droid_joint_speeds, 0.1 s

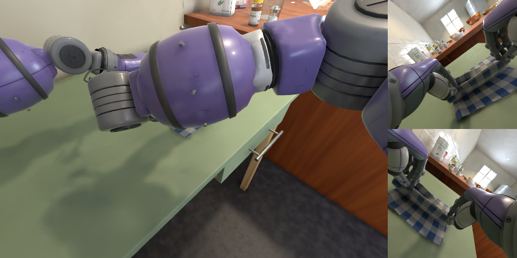R joints 136 -3 -105 98 52 -112 127, 544 52 861, 33 -20 -92, 79 -49 38, 0, tips 16 44 122, 21 57 125, 4 54 124, -12 51 122. L joints 112 58 -76 96 92 -34 -11, 640 161 864, 28 -26 -92, -67 64 -38, 0, tips 16 -44 122, 22 -57 126, 4 -54 123, -13 -51 122. Torso joints 266. Base. Head 6 46. Camera 208 8 1148, 69 7 -72, 10 -100 0

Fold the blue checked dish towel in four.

[-0.09, -0.10, -0.06, 0.01, -0.15, -0.10, 0.11, 1.00, 0.000, 0.000, 0.000, 0.000, 0.000, 0.000, 0.000, 0.000, 0.000, 0.000, 0.000, 0.000, -0.16, 0.13, 0.03, 0.13, 0.04, 0.24, -0.08, 1.00, 0.000, 0.000, 0.000, 0.000, 0.000, 0.000, 0.000, 0.000, 0.000, 0.000, 0.000, 0.000, -0.001, 0.000, 0.000, 0.00, 0.00, 0.00]
